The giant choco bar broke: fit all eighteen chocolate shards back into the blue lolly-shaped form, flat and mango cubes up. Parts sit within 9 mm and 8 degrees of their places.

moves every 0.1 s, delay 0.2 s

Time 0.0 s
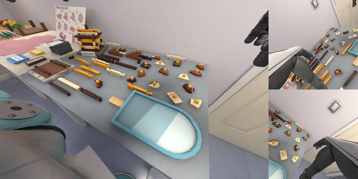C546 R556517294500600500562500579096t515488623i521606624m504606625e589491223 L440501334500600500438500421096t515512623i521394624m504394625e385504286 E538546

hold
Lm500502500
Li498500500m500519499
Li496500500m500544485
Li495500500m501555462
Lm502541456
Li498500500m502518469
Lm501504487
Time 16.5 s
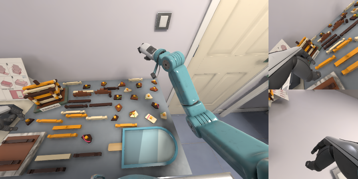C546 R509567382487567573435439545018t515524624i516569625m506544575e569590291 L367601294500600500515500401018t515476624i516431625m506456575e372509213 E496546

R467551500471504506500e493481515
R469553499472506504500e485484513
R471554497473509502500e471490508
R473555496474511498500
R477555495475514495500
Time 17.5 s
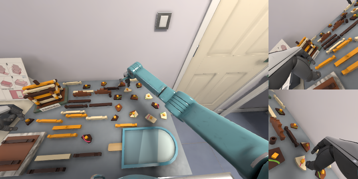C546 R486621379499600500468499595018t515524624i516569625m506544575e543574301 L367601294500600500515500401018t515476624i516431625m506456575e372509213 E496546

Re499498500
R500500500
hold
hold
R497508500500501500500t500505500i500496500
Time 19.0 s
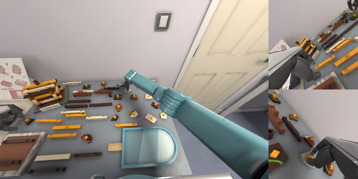C546 R485632380500600500475500597003t515534625i516560626m506544575e537570301 L367601294500600500515500401018t515476624i516431625m506456575e372509213 E496546

R500493500m500500497
R500488500t501506499i501494499m500500497e508494505
R501485499m500500497e512492507
R504481494499498500500m500500497e521498507
R508479488499495500500i500495498m500500497
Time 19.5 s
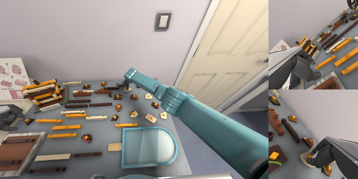C546 R485627380500600501475499597002t516534625i516559626m506544571e540568302 L367601294500600500515500401018t515476624i516431625m506456575e372509213 E496546

R515482478500488500500
R522487467500483500500
R528491458499479500500
R530493453499476500500
R531495451499475500500
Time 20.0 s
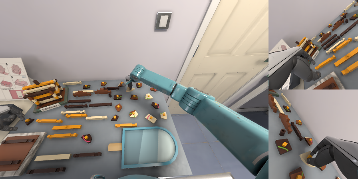C546 R494619366500600501453499588002t516534625i516559626m506544569e565573302 L367601294500600500515500401018t515476624i516431625m506456575e372509213 E496546

R532496451499474500500e557499483
R532497451499474500500e553495481
R532498451499475500500e549493479
R532499451499475500500
R532500451499474500500
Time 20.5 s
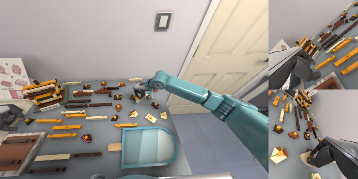C546 R511617340500600501419499559002t516534625i516559626m506544569e595574293 L367601294500600500515500401018t515476624i516431625m506456575e372509213 E496546

R531500451499474500500
R531500452499475500500
R531501452499475500500
R532502452498474500500
R532503452499474500500
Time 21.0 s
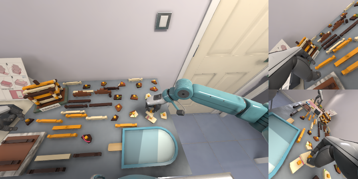C546 R528617314500600501401500517002t516534625i516559626m506544569e615568279 L367601294500600500515500401018t515476624i516431625m506456575e372509213 E496546

R532504452499475500500
R529505455499477500500
R526506461499479500500
R519508471499484500500
R512508482499490500500
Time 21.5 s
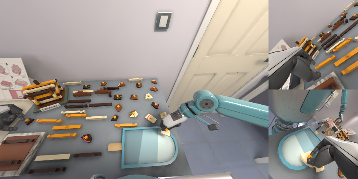C546 R543619290500600501403500474002t516534625i516559626m506544569e626560264 L367601294500600500515500401018t515476624i516431625m506456575e372509213 E496546

R506506492499495500500
hold
R500501500
R500500500
hold
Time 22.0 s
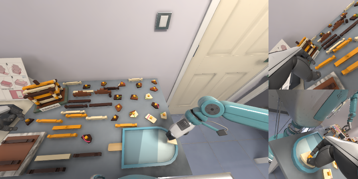C546 R547621285500600500406500465002t516534625i516559626m506544569e628559261 L367601294500600500515500401018t515476624i516431625m506456575e372509213 E496546

R500501500
R498504500
R496507500501501500500
R497508500
R499508500
R500509500
R500508500
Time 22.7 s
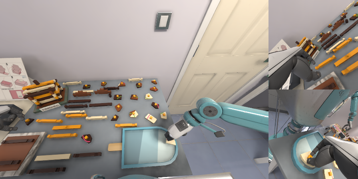C546 R546624285500600501406500466002t516534625i516559626m506544569e627561262 L367601294500600500515500401018t515476624i516431625m506456575e372509213 E496546

R501506501
R502505503
R503504503
R502503502
hold
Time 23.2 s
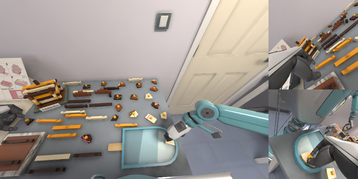C546 R546628286500600501406500466002t516534625i516559626m506544569e627562262 L367601294500600500515500401018t515476624i516431625m506456575e372509213 E496546

hold
Rt500505498i501496499
R500499501499500500500t500502499i500498499
Rt500499500i499500500
R500497500t500499500i500501500
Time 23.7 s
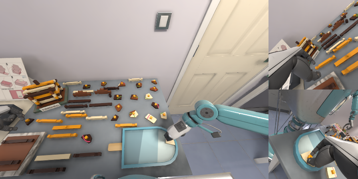C546 R546628286500600500406500466002t515534625i516560626m506544569e627562262 L367601294500600500515500401018t515476624i516431625m506456575e372509213 E496546

R500491500t500498500i500502500
R500485503t500498500i500502500
R496483519500503500500t500496500i499504500
R491483537500506500500t500491500i499509500m500500502e489502521
R487487553500508500500m500499503e482507531
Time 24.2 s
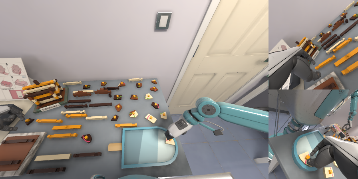C546 R546623290500600500406500467007t515531625i515562626m506544569e626561264 L367601294500600500515500401018t515476624i516431625m506456575e372509213 E496546

R485491561500509500500m500499504e476510535
R484495564500510500500t500498500m500500502
R484496565501510500500m500500502
R484499565501510499500m500501502
R484501565501510499500
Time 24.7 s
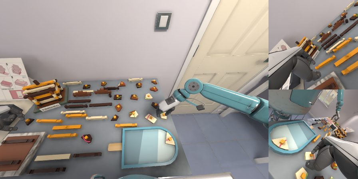C546 R538618321500600499402500483018t515523625i515570626m506543573e614566281 L367601294500600500515500401018t515476624i516431625m506456575e372509213 E496546

R483503565501510500500
R484504564501510500500e456499532
R486507559501509500500e456496528
R488509551502508500500
R492511535502506499500
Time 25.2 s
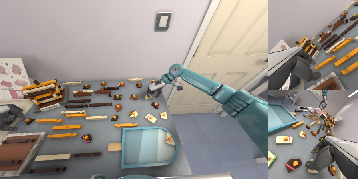C546 R530619354500600499400500500019t515523625i515571626m506544574e591567298 L367601294500600500515500401018t515476624i516431625m506456575e372509213 E496546

R496510520501503499500
R499507508
R500503502501501500500
R500501500
hold
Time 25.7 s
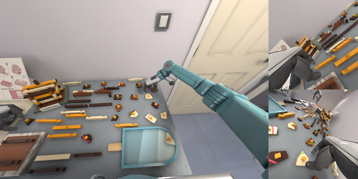C546 R527623364500600500400500506019t515523625i515571626m506544574e581567302 L367601294500600500515500401018t515476624i516431625m506456575e372509213 E496546

hold
R500509497t500506500i500493500
R500517495500501500500
R500519495t500506500i500493500
R500516497t500506500i501493500
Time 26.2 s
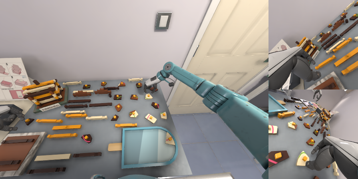C546 R527627363500600500400500507013t515527625i515566626m506544574e581569301 L367601294500600500515500401018t515476624i516431625m506456575e372509213 E496546

R499511499t500505500i501493500
R499506500t500505500i501493500
R500502500t500506500i501493500
Rt500504498i500495498
Rt501505498i501495497m500500497
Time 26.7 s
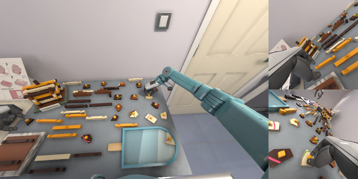C546 R527631362500600500400500507004t515533625i516558627m506544574e580571301 L367601294500600500515500401018t515476624i516431625m506456575e372509213 E496546

hold
R500497500m500500497
R500493500t500504499m500500497
R500488500
R500484499
